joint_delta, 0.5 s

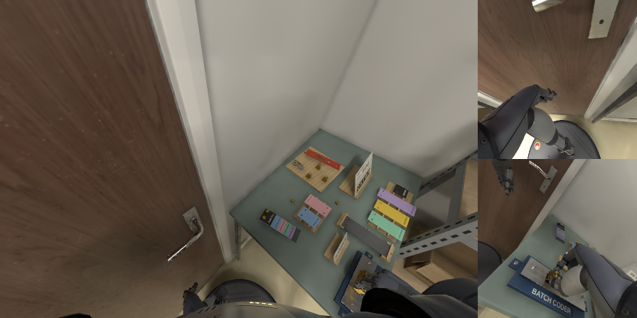R joints -49 5 53 114 91 -83 -91, 143 -385 51, 17 15 -97, 74 64 23, 3, tips 15 35 124, 16 60 126, 7 45 63, -10 43 56, -22 42 51. L joints -39 18 -53 122 125 84 -47, 166 87 -5, 29 -31 -91, -40 -90 18, 96, tips 15 12 123, 21 -106 124, 4 -106 125, -13 -107 122, -28 -104 102. Torso joints 846. Base. Camera 128 -6 696, 66 -4 -75, -7 -100 0

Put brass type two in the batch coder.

R492506477544416524560497t502512496i502488496m500500501r500500500l500500501 L500500500500500500500500 B500500500
